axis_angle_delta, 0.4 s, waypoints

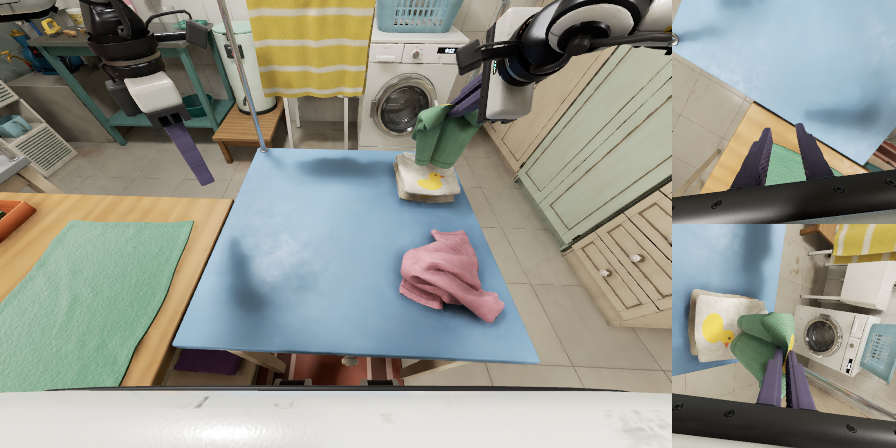R 612 -247 1014, 72 -3 -69, 69 -2 72, 6. L 484 256 956, 0 0 -100, -79 -62 0, 36. Base. Head 0 52. Camera 145 0 1229, 61 0 -79, 0 -100 0

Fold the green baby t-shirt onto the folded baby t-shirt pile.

right position: 0.9 0.0 -0.2; rotation: -0.61 -0.40 0.69 0.1; gripper: 0.5
left position: 0.0 0.0 0.0
base: 0.0 0.0 0.0
